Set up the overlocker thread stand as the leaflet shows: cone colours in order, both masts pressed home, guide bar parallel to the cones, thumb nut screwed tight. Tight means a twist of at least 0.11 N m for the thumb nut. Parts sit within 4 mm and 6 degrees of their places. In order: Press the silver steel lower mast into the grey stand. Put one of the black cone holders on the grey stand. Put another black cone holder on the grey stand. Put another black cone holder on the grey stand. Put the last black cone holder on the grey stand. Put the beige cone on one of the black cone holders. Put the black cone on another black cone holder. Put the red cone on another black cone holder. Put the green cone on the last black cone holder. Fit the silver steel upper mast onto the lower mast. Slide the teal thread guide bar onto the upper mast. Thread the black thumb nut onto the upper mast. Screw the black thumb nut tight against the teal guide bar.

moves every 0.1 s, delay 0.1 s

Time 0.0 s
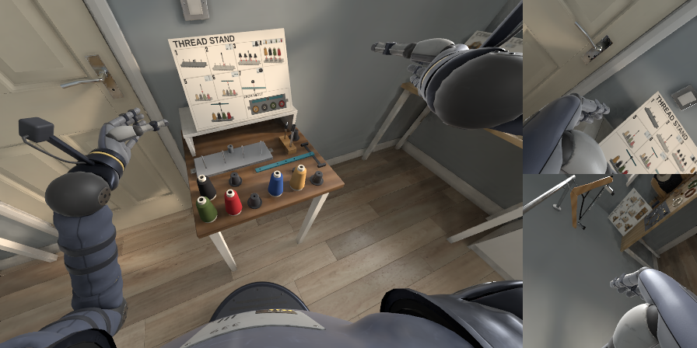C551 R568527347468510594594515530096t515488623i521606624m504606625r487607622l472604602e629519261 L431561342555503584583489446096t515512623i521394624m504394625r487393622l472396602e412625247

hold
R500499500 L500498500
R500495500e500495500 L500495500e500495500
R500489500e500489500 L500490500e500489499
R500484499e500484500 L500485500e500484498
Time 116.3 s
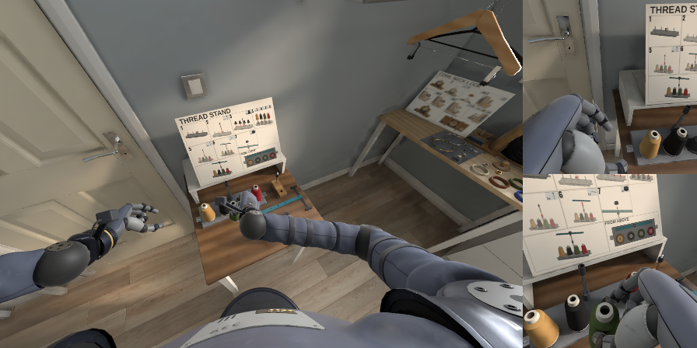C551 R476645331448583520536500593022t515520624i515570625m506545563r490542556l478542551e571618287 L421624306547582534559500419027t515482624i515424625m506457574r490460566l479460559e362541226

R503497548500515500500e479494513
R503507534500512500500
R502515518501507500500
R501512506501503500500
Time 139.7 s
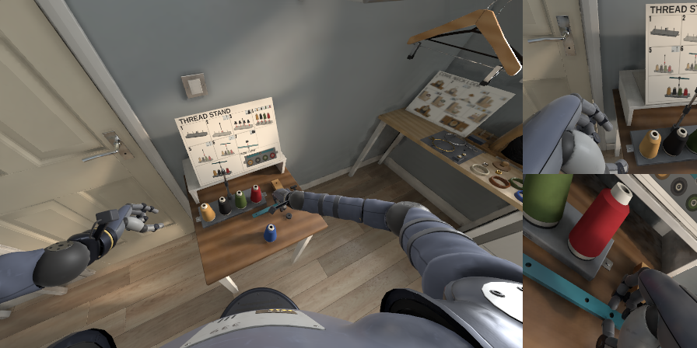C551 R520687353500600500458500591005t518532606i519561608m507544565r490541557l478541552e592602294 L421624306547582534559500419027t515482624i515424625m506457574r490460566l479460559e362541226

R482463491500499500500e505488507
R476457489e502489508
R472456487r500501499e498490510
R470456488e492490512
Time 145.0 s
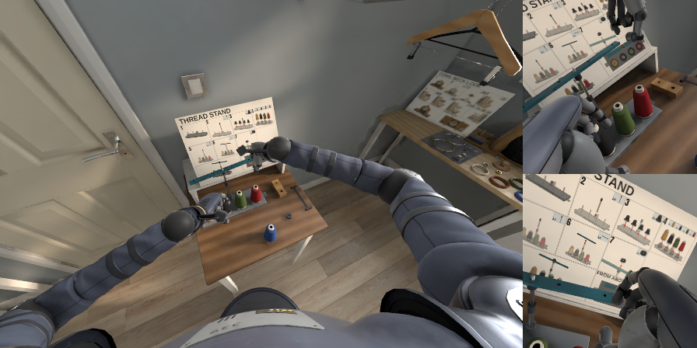C551 R495628366474597505481490598019t517523606i517571607m507543574r490540563l479539559e587588307 L471645323533594510501510401037t515489624i515418625m506457574r490460566l479460559e391612246

R555497505499515509500r500500502e542496475 L548519516501516507500
R555498504499515510500e539495473 L548519516501517507500
R555498505498514510500 L548519516501517508500
R556497505498514509500 L548518516501516508500
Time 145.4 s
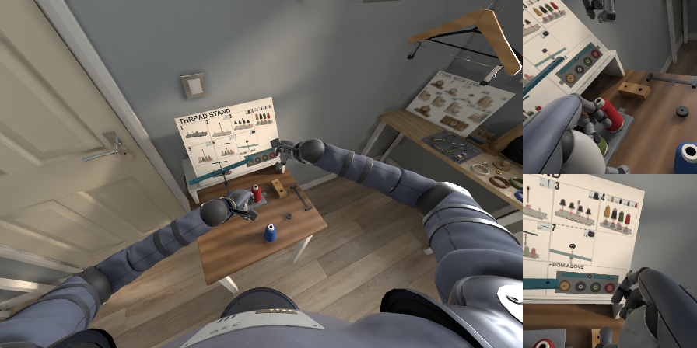C551 R518626369463592510504491600019t517523606i517571607m507543574r490540565l479540559e605587297 L492653330524597504475510404037t515489624i515418625m506457574r490460566l479460559e406617261

R556497505499514509500 L548519516500516507500
R554497505499515510500 L547519516500516507500e542492533
R550498504499515510500 L545518515501516508500e542489531
R544498503499514509500 L541519514501515508500e542489526
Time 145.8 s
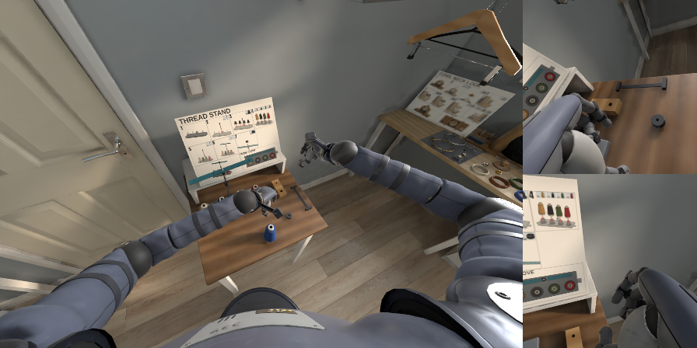C551 R541625371453586517526495596019t517523606i517571607m507543574r490540565l479540559e618583285 L512662337512599500452506413037t515489624i515418625m506457574r490460566l479460559e423615276

R535498502499510506500 L536521512501514506500e540490520
R526498503499505503500 L530523510501512505500
R514499502 L518524506501508504500
L507522503500504502500
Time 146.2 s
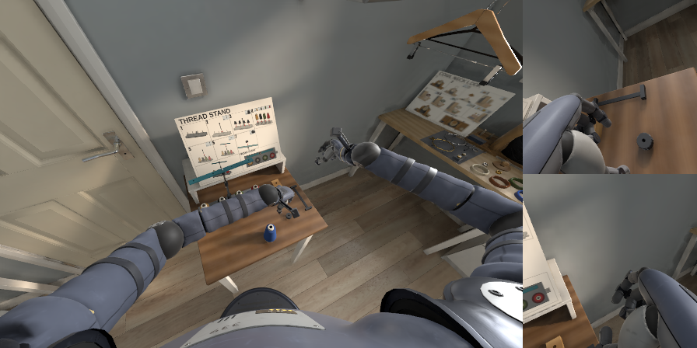C551 R557624373447582523540500592019t517523606i517571607m507543574r490540565l479540559e624579277 L527671342502600500434501425037t515489624i515418625m506457574r490460566l479460559e441611285

L500514500500502500500
L499505499
hold
L500500500
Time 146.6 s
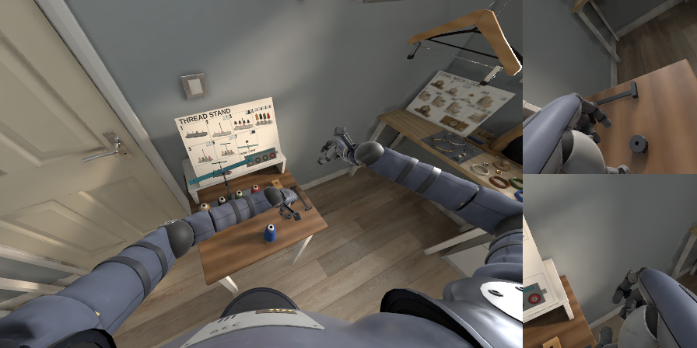C551 R558624373447582523540500592019t517523606i517571607m507543574r490540565l479540559e625579277 L529677343500600500430500428037t515489624i515418625m506457574r490460566l479460559e445611285

R501500500 L501501499t500495500i500504500
L504506496t500494500i500505500e503499501
L508512492i500505500e506497503
L508517492500499500500t500496500i500505500e508496503
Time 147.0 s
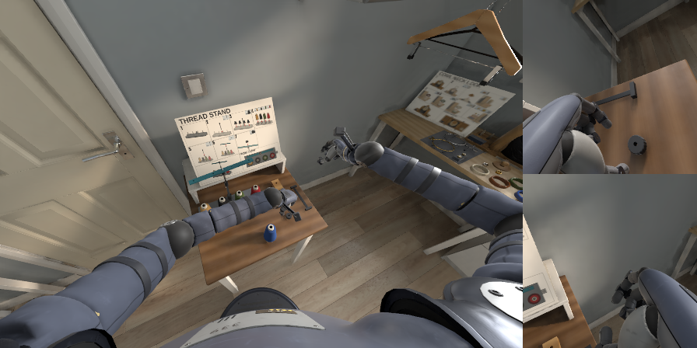C551 R558624373447582523540500592019t517523606i517571607m507543574r490540565l479540559e625579277 L530678342500600500431500428032t515486624i515421625m506457574r490460566l479460559e446611285

L506519495t500497500i500505500e509497502
L503518498t500497500i500505500e509500500
L501516499t500497500i500504500e507502497
L499510499t500496500i500504500
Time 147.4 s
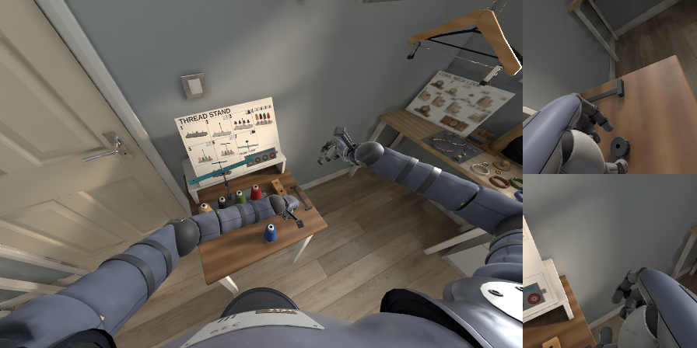C551 R558624373448582523540500592019t517523606i517571607m507543574r490540565l479540559e625578277 L533685340500600500431500427025t515482624i515426625m506457574r490460566l479460559e450610286

Li500504500
Lt500496500i500504500
Lt500497500i500505500
Lt500497500i500505500
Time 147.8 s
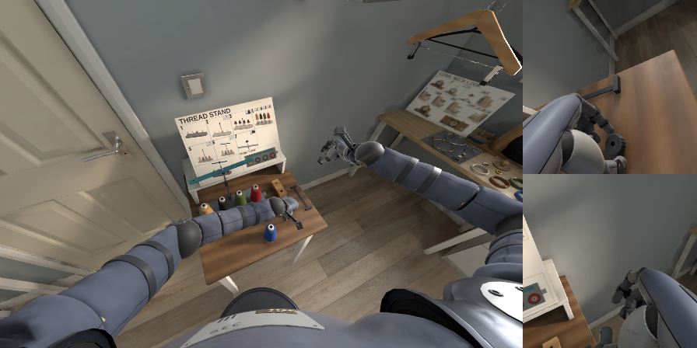C551 R558624373448582523540500592019t517523606i517571607m507543574r490540565l479540559e625578277 L533688340500600500431500427019t515478624i515430625m506457574r490460566l479460559e451610286

Lt500497500i500505500
Lt500497500i500505500
Lt499497500i500506500
Lt500501500i500502499
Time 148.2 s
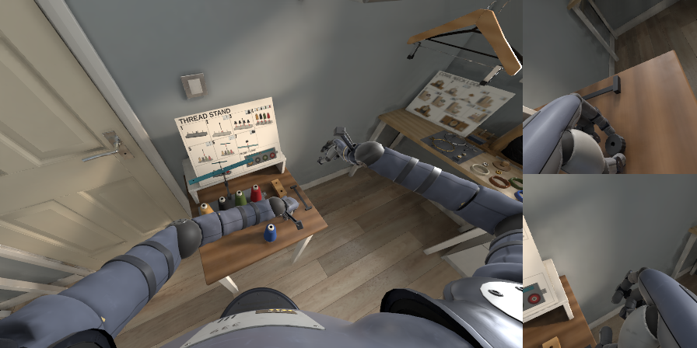C551 R558624373448582523540500592019t517523606i517571607m507543574r490540565l479540559e625578277 L533688340500600500431500427014t515474624i515434626m506457574r490460566l479460559e451610286

Lt500496499i501506498r500500499
Lt501491498i501509497m500500497r500500497l500500498
Lt501488497i501511497
Lm500500497r500500497l501500497
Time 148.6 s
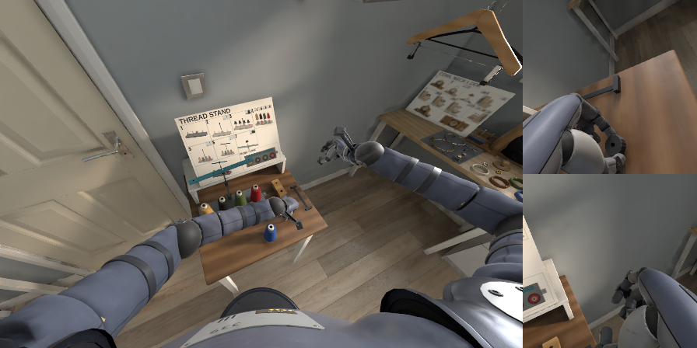C551 R558624373448582523540500592019t517523606i517571607m507543574r490540565l479540559e625578277 L533688340500600500431500427013t515474624i515436625m506457573r490460565l479460559e451610286

Lm500500497r500500497
Li502511497m500500497r500500497l501500498
Lm500500497r500500497l500500498
Lm500500497r500500497l500500498
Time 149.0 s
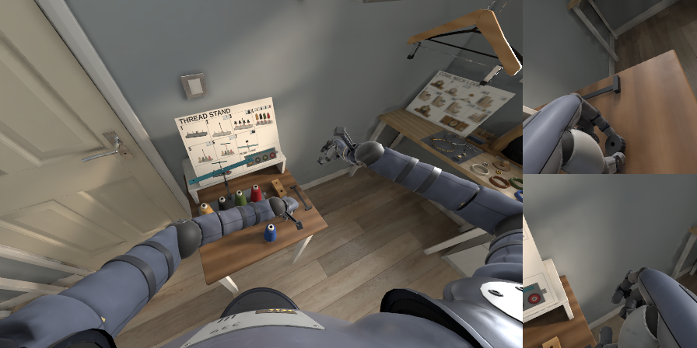C551 R558624373448582523540500592019t517523606i517571607m507543574r490540565l479540559e625578277 L533688340500600500431500427012t515473624i515436625m506457569r490460562l479460556e451610286

hold
Lm500500497r500499497l500499498
L500498500
L497487500500498500500
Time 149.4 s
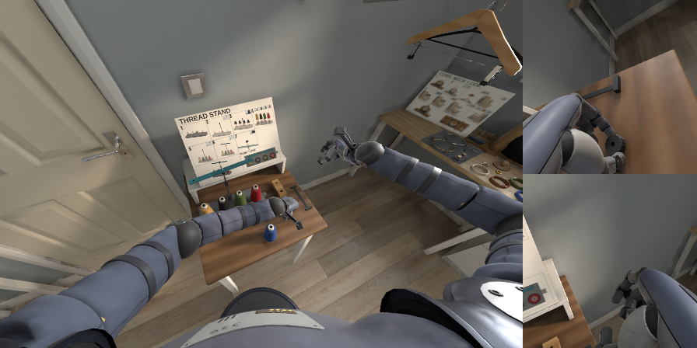C551 R558624373448582523540500592019t517523606i517571607m507543574r490540565l479540559e625578277 L533688340500600500431500427012t515473624i515436625m506456565r490460558l479460553e451610286

L494475499500495500500m500499498r499499499l500499499
L487467498500490500500
L479464497500486500500
L473462496500483500500r500498499l500499499
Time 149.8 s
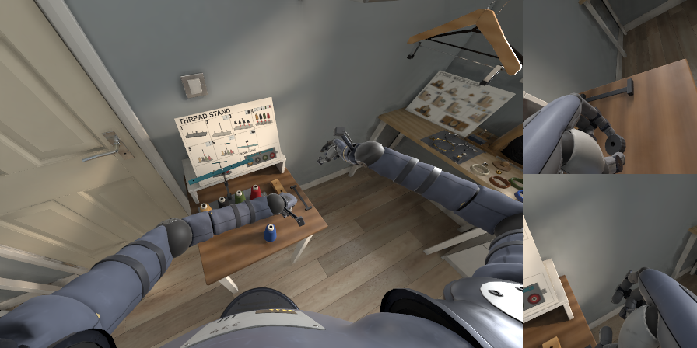C551 R558624373447582523540500592019t517523606i517571607m507543574r490540565l479540559e625578277 L529677339500600500439500421012t515473624i516436625m506456563r490459557l478459552e444610286

L469461495500482500500e470499498
L466461496499481500500e472496499
L465461498499481500500e475495499
L464461501499481500500
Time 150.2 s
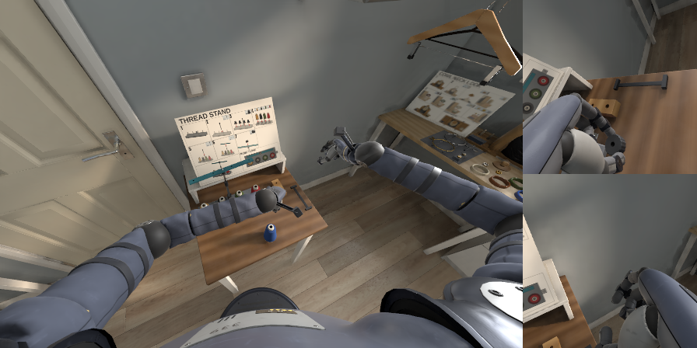C551 R558624373447582523540500592019t517523606i517571607m507543574r490540565l479540559e625579277 L515660338501600500463500407012t515473624i516436625m506455563r490457556l478458551e432610285

L463462504500482501500
L463463508500482501500
L463464512499481501500
L462466516499481501500
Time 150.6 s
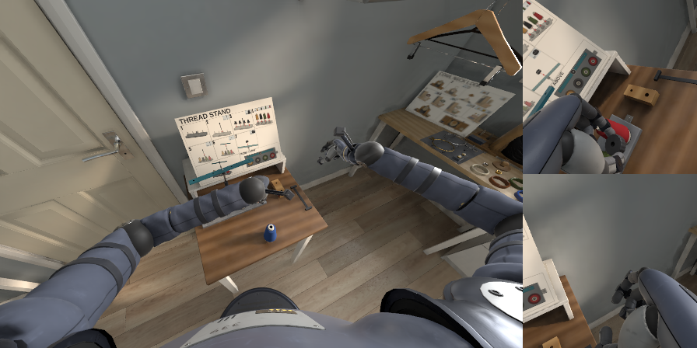C551 R558624373447582523540500592019t517523606i517571607m507543574r490540565l479540559e625578277 L500644340501600501489501401012t515473624i516436625m506455563r490457556l478458551e423608284

L462468519499481500500e488486508
L461469521499481500500
L461469523500482501500
L461469524500482501500
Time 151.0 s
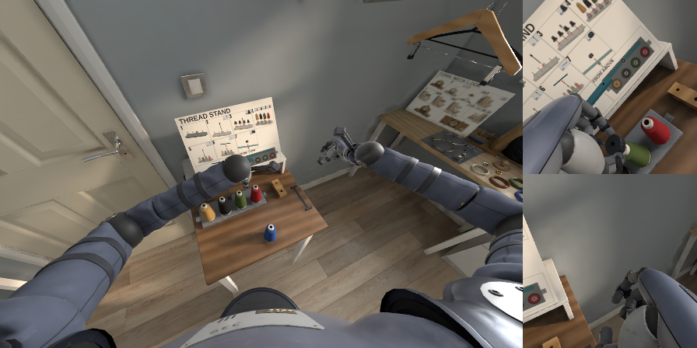C551 R558624373447582523540500592019t517523606i517571607m507543574r490540565l479540559e625578277 L483631348501600500517500401012t515473624i516436625m506455563r490457556l478458551e417603287

L463470524500481500500
L466476522499481500500
L469484520500482501500
L474498516500482501500
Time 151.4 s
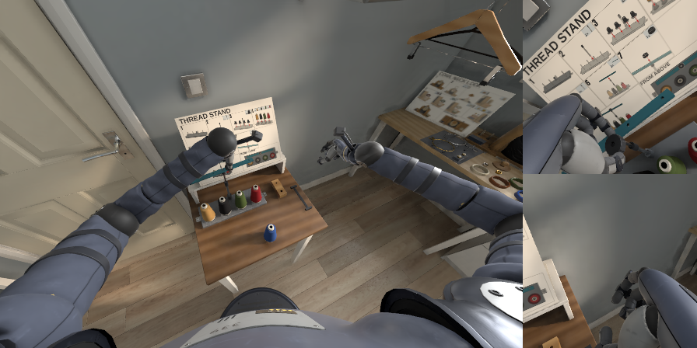C551 R558624373448582523540500592019t517523606i517571607m507543574r490540565l479540559e625579277 L468619358501600499543499410012t515473624i516436625m506455563r490457556l478458551e415597290

L480510512500482501500
L489519507500486500500e505503500
L495521503500491500500
L498514501t502490498
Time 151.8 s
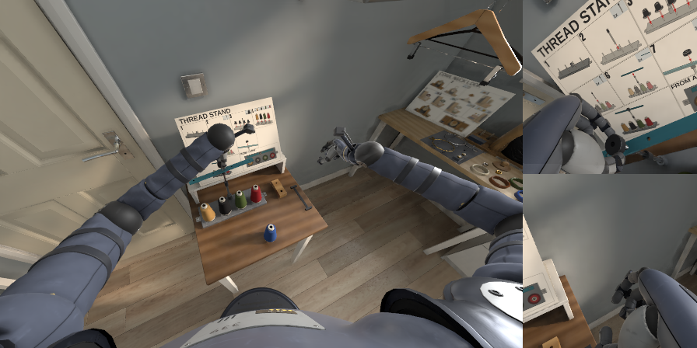C551 R558624373448582523540500592019t517523606i517571607m507543574r490540565l479540559e625579277 L461624362501600499562499422012t515473624i516436625m506455563r490457556l478458551e417597291

L500505500
hold
hold
L501502500501500501500
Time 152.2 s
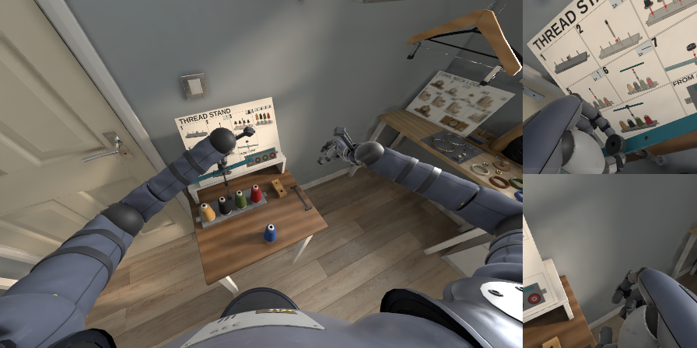C551 R558624373448582523540500592019t517523606i517571607m507543574r490540565l479540559e625579277 L460627362501600499564499423013t516473624i516436625m506455563r490457556l478458551e417598291

L501505501
L500507501
L500506500
L500503500500504500500
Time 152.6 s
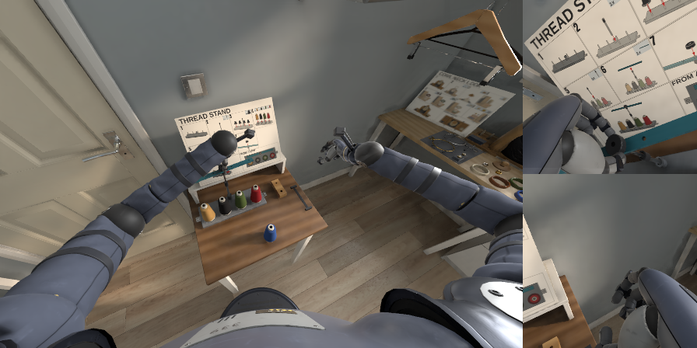C551 R558624373448582523540500592019t517523606i517571607m507543574r490540565l479540559e625579277 L461629363500600500564500423013t516473624i516436625m506455563r490457556l478458551e418598290

L500501500500509500500
L500501500500514500500
L499501500500517500500
L499501500500518500500
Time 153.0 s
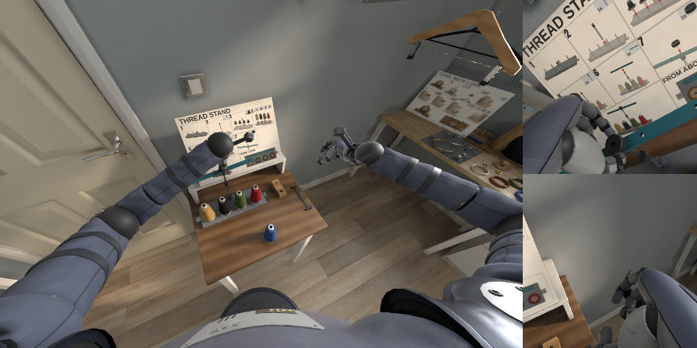C551 R558624373447582523540500592019t517523606i517571607m507543574r490540565l479540559e625579277 L461629363499600500551500414013t517473624i516436625m506455563r490457556l478458551e415598289

L500501500500518500500
L500501500500519500500
L500501500500518500500t499489497i501510497
L500501500500511500500
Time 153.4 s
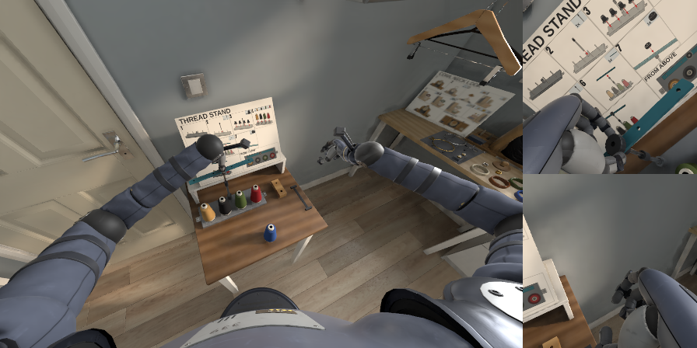C551 R558624373447582523540500592019t517523606i517571607m507543574r490540565l479540559e625579277 L461629363499600500526501404013t517473624i515436625m506455563r490457556l478458551e409598286

hold
hold
L501499494t500492498i501508498
L504498488t500497500i500503500e496499498
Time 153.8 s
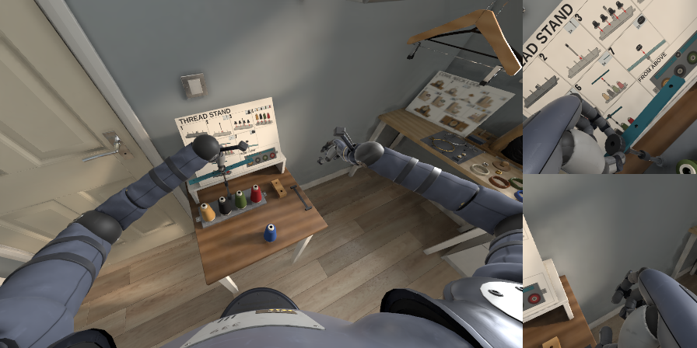C551 R558624373448582523540500592019t517523606i517571607m507543574r490540565l479540559e625579277 L461629363499600500520501402012t516473624i515436625m506455563r490457556l478458551e406597285

L511498488t500502500i500501500
L516499488t500505500i500502499
L515500484t500507500i501504498
L506500480t500506500i501505498
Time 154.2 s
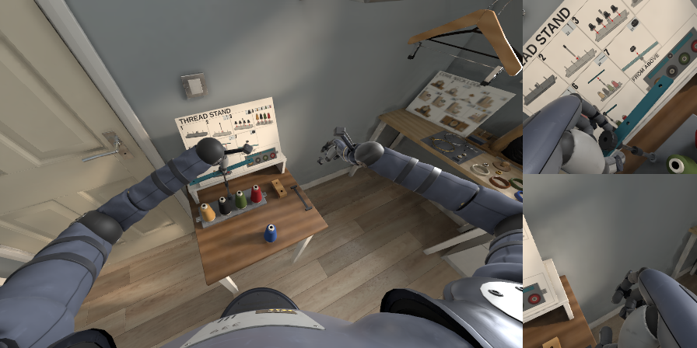C551 R558624373448582523540500592019t517523606i517571607m507543574r490540565l479540559e625578276 L466628358499600501520501402019t516474623i514424627m506455563r490457556l478458551e407597285

L492500482t500504501i501504499m500501505r500502503l501502503
L481499488m500500506r500503504l501503504
L477500499t499501501i499498500m500499507r500501505l500501504
L480500509i499496500m500500506r500501503l500501502
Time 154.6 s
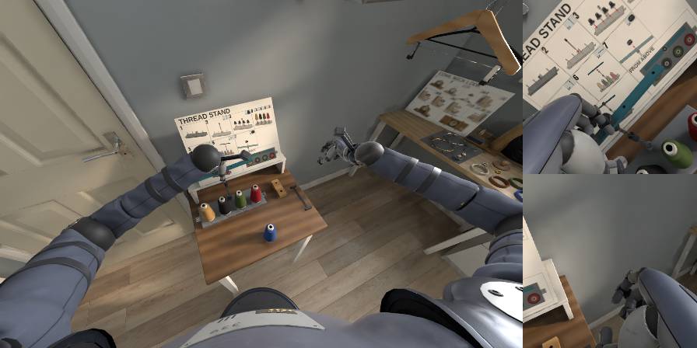C551 R558624373447582523540500592019t517523606i517571607m507543574r490540565l479540559e625579277 L462628353499600501520501402020t516479624i516432625m506456568r490459559l479460554e404599283

L490501516i499494501m500501504l500500502
L502500519i499492501m500501503r500500502
L513500515i499492501m500500502r500500502l500500502
L521500508i500494501r500500502
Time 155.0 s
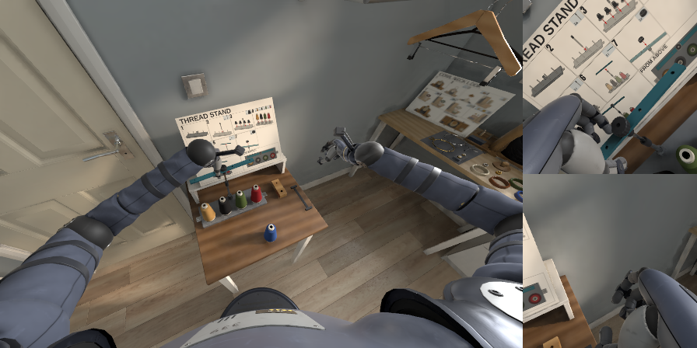C551 R558624373448582523540500592019t517523606i517571607m507543574r490540565l479540559e625579277 L459628358499600500521500402022t515479625i514426625m507457573r490460562l478460556e403598283

L522500497r500500502l500500502
L516499488i502503500r500500502
L504499483i502506500r500500502e495501496
L493500483i501508500l501500501
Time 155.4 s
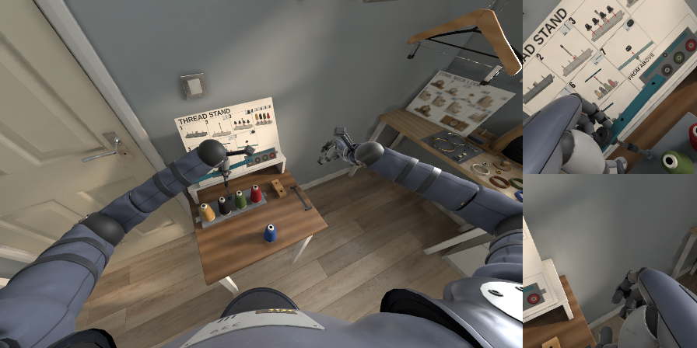C551 R558624373447582523540500592019t517523606i517571607m507543574r490540565l479540559e625579276 L466628356499600500520501402026t515479625i515419626m506456574r490460565l478460558e407599285

L482500489i500509499r500500501
L476500497i499508499
R497499500 L476501508500498500500l500501501
L486501516i498497500
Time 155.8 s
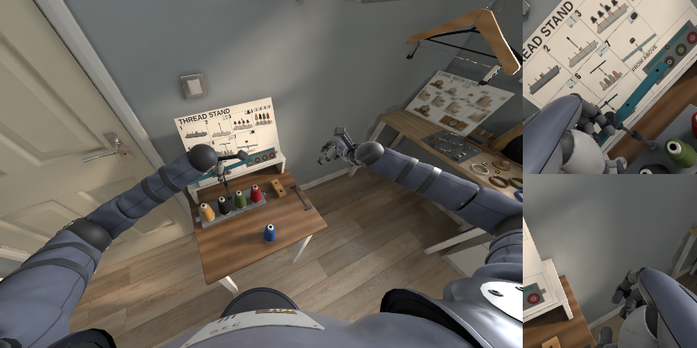C551 R558624373447582523540500592019t517523606i517571607m507543574r490540565l479540559e625579277 L460628353499600501520501402019t515479625i517434625m506456574r490460566l479460559e402598282

R500501501 L501501519i497493501
L514500517i498492501
L522499508i499492501
L525499498i500497500
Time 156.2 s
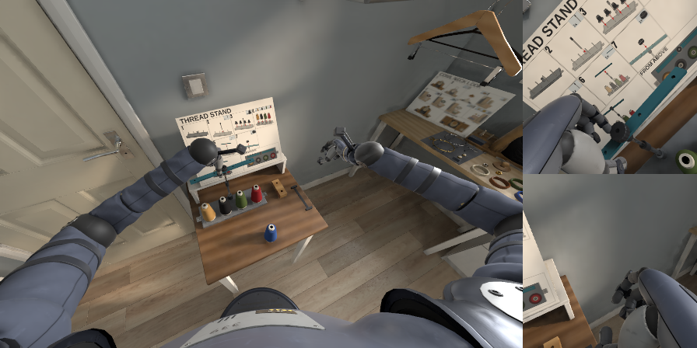C551 R558624373448582523540500592019t517523606i517571607m507543574r490540565l479540559e626579277 L461629359499600500521501402023t515479625i514425626m507456574r490460566l478461560e405597283

R502499499 L517500488
L505500482i501506500
R498499499 L491500483i501507500
L481500488i500508499e482497490
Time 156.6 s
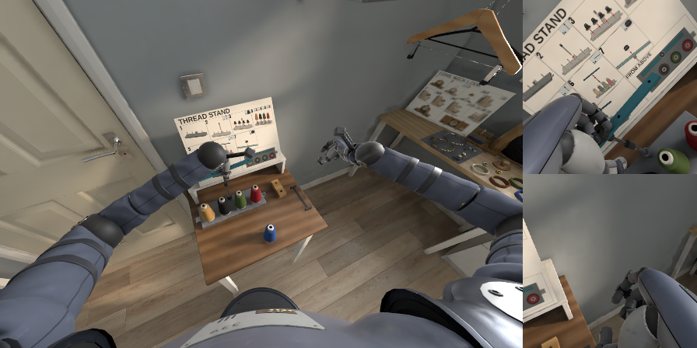C551 R558624373447582523540500592019t517523606i517571607m507543574r490540565l479540559e625578276 L466629354500600501520501402025t515479625i515422626m506456574r490460566l478461560e407599284

R498500500 L476500498i499506499
R498499500 L477500508
L488500516i499496501
R501500501 L501500520i498494501
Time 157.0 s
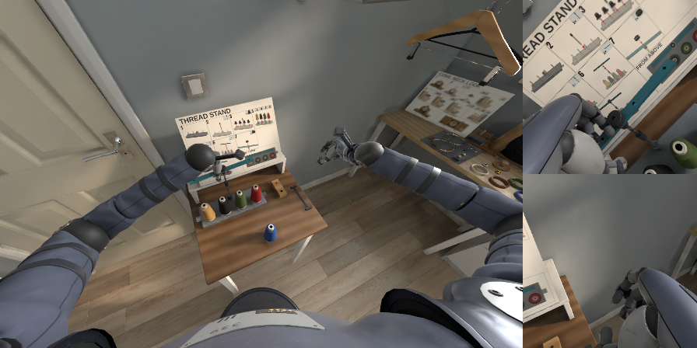C551 R558624373448582523540500592019t517523606i517571607m507543574r490540565l479540559e625579277 L459629354500600501520501402019t515479625i516433624m507456574r490460566l478461560e402598281

R502501501 L514500516i499493501
L522500508i499494501
L523500497i500499500
L516499487i501504500
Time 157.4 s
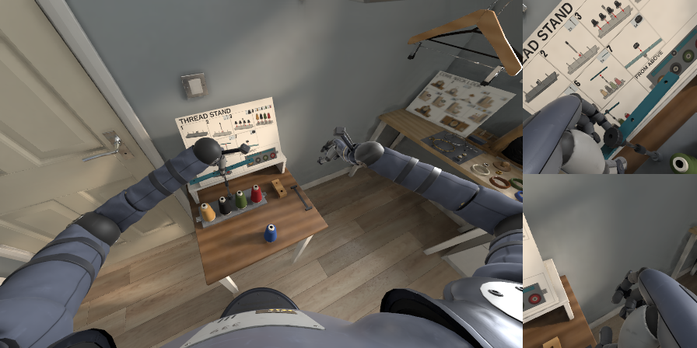C551 R558624373448582523540500592019t517523606i517571607m507543574r490540565l479540559e625578276 L464629359500600500521500402025t515479625i513421626m507456574r490460566l478461560e406598284

L504499482i502506500
L492500481i501508499
L481500488i500508499
L475500497i499506499
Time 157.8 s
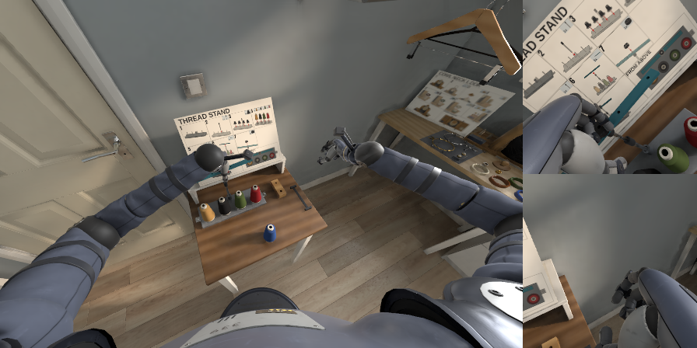C551 R558624373447582523540500592019t517523606i517571607m507543574r490540565l479540559e624579277 L465629353500600501520501402022t515479625i517428625m506456574r490460566l478461560e405599283

L479500509i499500500
L489500517i499497500
L503500519i499496501e507494510
L513500516i499494501
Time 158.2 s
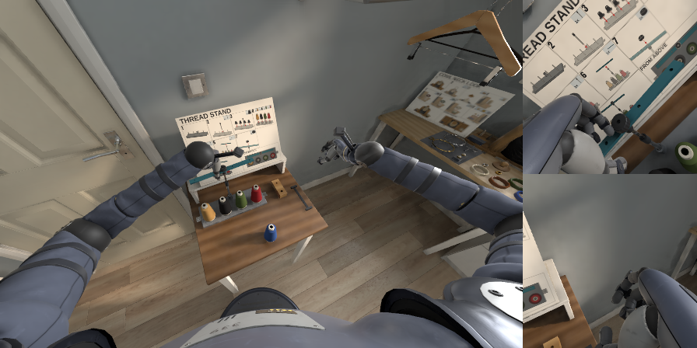C551 R558624373448582523540500592019t517523606i517571607m507543574r490540565l479540559e626579277 L458629357500600500521500402020t515479625i515432624m507456574r490460566l478461560e402598281

L513500510i500494501
hold
hold
Li501502500
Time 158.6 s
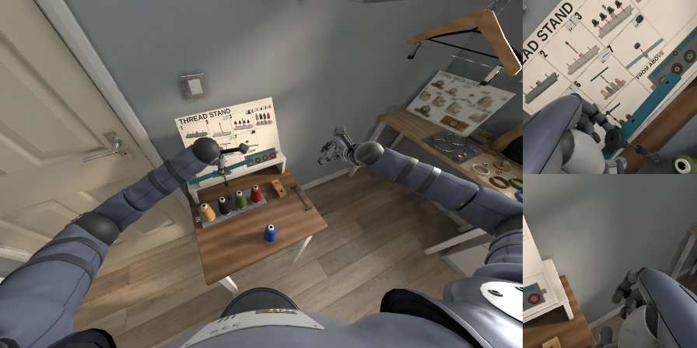C551 R558624373447582523540500592019t517523606i517571607m507543574r490540565l479540559e625579276 L461629360500600500521500402023t515479625i515424626m507456574r490460566l478461560e405597284

hold
Li500503500
Li500504500
hold
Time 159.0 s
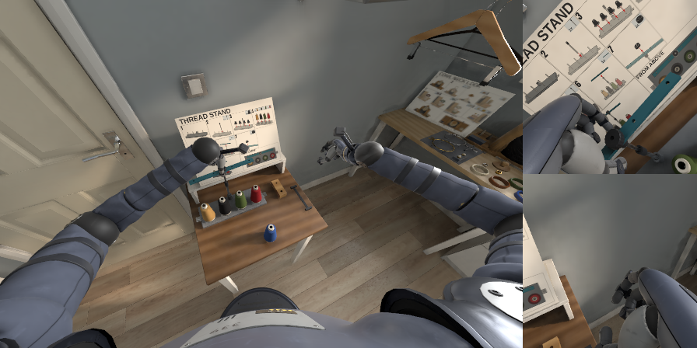C551 R558624373448582523540500592019t517523606i517571607m507543574r490540565l479540559e625579277 L462629360500600501521501402023t515479625i515425626m507456574r490460566l478461560e406597284

L501499499500499500500i500505499
L509499497500496500500
L518500494500492500500i501505499
L518500488500491500500i501506499
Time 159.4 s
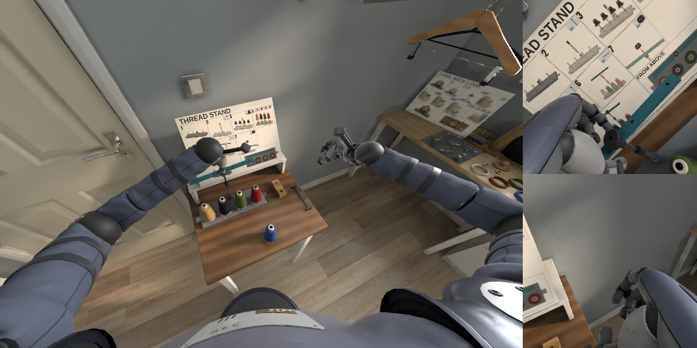C551 R558624373448582523540500592019t517523606i517571607m507543574r490540565l479540559e625579277 L464629360500600501525501403024t515479625i514423626m507456574r490460566l478461560e407598285

L511500482500491500500i502509499
L498500481500490500500i501509499
L486500485500489500500i500507499
L481500495500490500500i499502500
